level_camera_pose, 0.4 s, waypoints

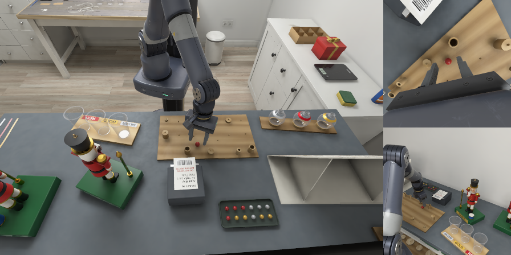R 45 609 406, -6 99 -16, -94 0 35, 48. Base. Camera 667, 3 79 61, 100 -3 0
R511652352494599484406500535048 B500500500

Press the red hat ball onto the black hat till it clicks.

R511660352494599484406500535031
